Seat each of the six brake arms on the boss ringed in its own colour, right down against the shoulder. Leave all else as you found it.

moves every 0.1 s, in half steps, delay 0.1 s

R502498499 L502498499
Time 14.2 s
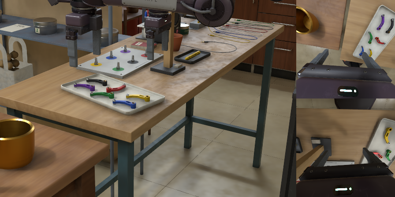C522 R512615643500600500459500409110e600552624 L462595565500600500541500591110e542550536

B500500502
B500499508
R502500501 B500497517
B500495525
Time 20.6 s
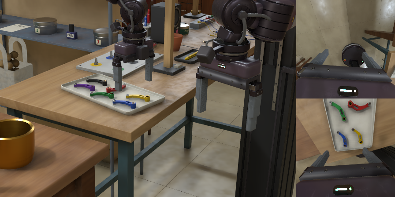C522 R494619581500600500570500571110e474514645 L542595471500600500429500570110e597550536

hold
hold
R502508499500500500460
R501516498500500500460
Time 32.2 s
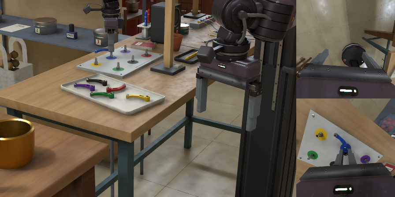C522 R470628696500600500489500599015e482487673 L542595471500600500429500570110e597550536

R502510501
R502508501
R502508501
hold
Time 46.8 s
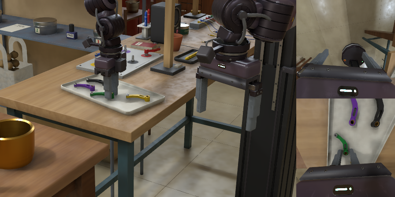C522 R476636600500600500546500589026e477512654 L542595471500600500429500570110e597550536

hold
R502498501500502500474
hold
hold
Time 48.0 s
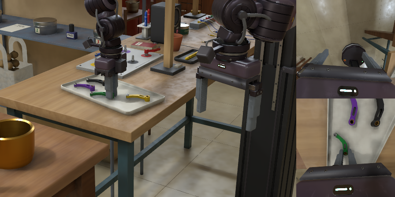C522 R476636600500600500547500588015e477512654 L542595471500600500429500570110e597550536

R501462502
R502450515
R504448535500502500500
R505454560500504500500
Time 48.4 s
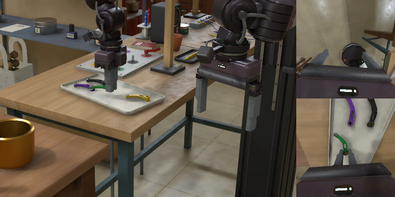C522 R476629601500600500547500588015e476507657 L542595471500600500429500570110e597550536

R504464583500504500500
R505474594500504500500
R506482596500504500500
R506488596500504500500
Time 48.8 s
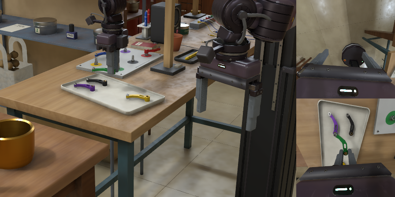C522 R477621618500600500550500587015e477493667 L542595471500600500429500570110e597550536

R504492595500504500500
R504496597500504500500
R504498597500504500500
R505502594500504500500
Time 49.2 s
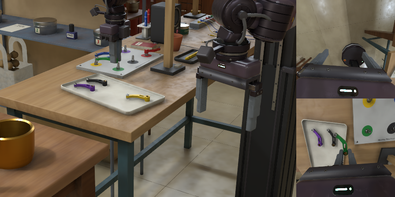C522 R478620640500600500552500585015e480481672 L542595471500600500429500570110e597550536

R505506585499504502500
R504510570499504502500
R503514553500504500500
R503516530502504501500
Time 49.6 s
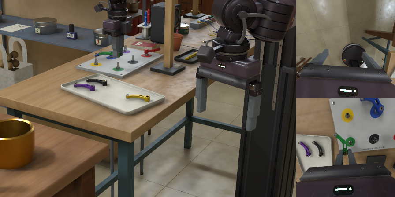C522 R478621658500600500555500584015e481477673 L542595471500600500429500570110e597550536

R504514514
hold
R504500501
hold
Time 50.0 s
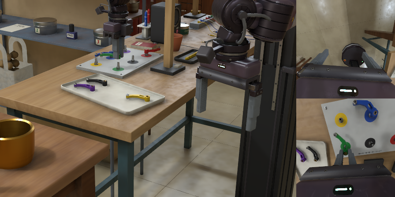C522 R478624663499600501556500583015e481480673 L542595471500600500429500570110e597550536

hold
R502510501
R502520501
R502516499
R502508499
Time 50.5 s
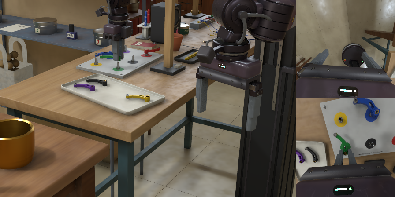C522 R478627663500600501556500583015e481482673 L542595471500600500429500570110e597550536

hold
R502500501
hold
hold
R502504501
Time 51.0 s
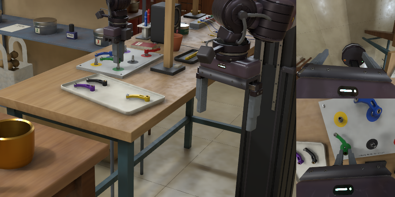C522 R478628663500600501556500583015e481483673 L542595471500600500429500570110e597550536

R502510501
R502512501
R502512501
R502512501
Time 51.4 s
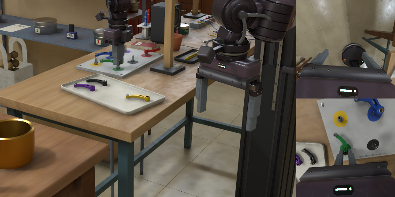C522 R478630663500600500556500583015e481485672 L542595471500600500429500570110e597550536

R502508501
R502504501
hold
hold
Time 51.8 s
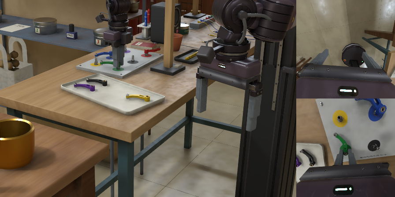C522 R478632663499600500556500583015e481487672 L542595471500600500429500570110e597550536

hold
R502500501500500500511
hold
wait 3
R502498499
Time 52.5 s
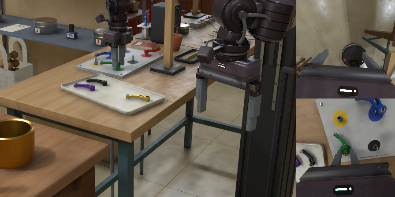C522 R478632663500600500556500583026e481487672 L542595471500600500429500570110e597550536

hold
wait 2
R504482501
R502464499
R498454485500502500500
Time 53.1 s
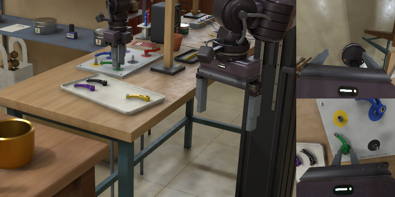C522 R478630663500600501556500583026e481485672 L542595471500600500429500570110e597550536

R495452467498506499500
R488462442498506499500
R483478419500508500500
R479492410500508500500
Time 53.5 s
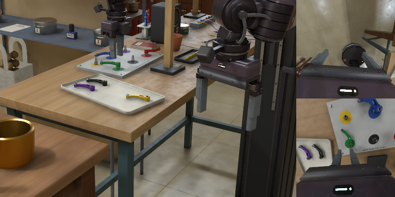C522 R477621656500600500559500581026e481478673 L542595471500600500429500570110e597550536

R479502410500508500500
R480512414500508500500
R483522424500508500500
R490530445500508500500
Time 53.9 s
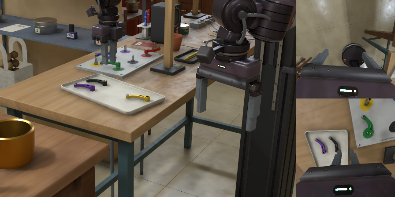C522 R471621636500600500564500577026e479485671 L542595471500600500429500570110e597550536

R494534465500508500500
R499528483500506500500
R500518492
R502508499
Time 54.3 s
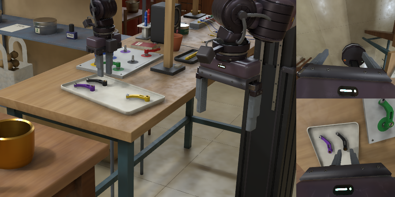C522 R469628627500600500568500573026e478495667 L542595471500600500429500570110e597550536

hold
hold
hold
R502510501
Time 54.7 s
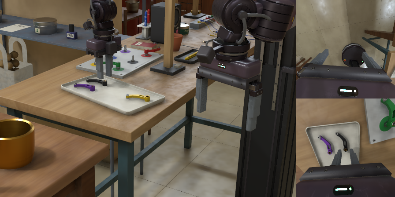C522 R469630627500600500568500573026e478496667 L542595471500600500429500570110e597550536

R502522501
R504524501e496518486
R504518501
R501512498
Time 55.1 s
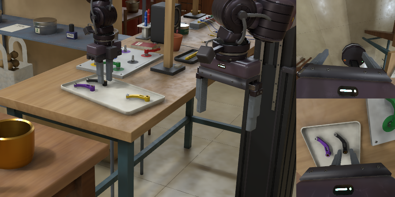C522 R469634627500600500568500573026e478499665 L542595471500600500429500570110e597550536

R502510501
R502504501
hold
R502498499500500500474
R502498501
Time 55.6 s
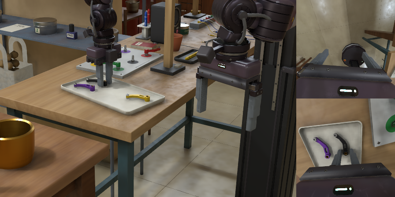C522 R469636627500600500568500573026e478501664 L542595471500600500429500570110e597550536

hold
hold
hold
hold
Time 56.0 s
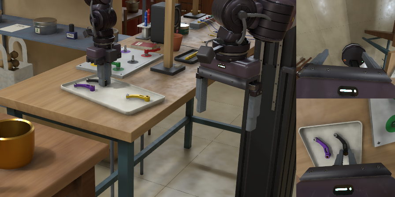C522 R469636627500600500568500573015e478501664 L542595471500600500429500570110e597550536

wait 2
R502482499
R504464501
R506452514
R513448531
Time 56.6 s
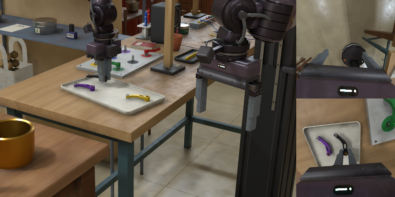C522 R469631627500600500568500573015e478498665 L542595471500600500429500570110e597550536

R523452555
R531462576
R534474586499502502500
R534482588
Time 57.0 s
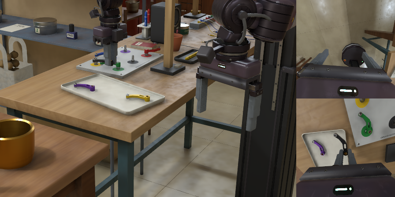C522 R474622641500600500569500573015e479485671 L542595471500600500429500570110e597550536

R534488588
R536490588
R535494590
R534500588500502500500
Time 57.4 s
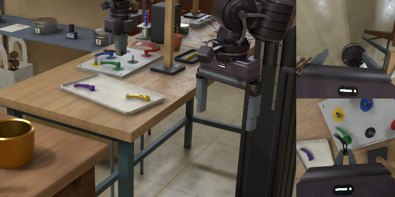C522 R482619660500600500569500572015e481476673 L542595471500600500429500570110e597550536

R533504583
R532506579
R526510564
R521514548
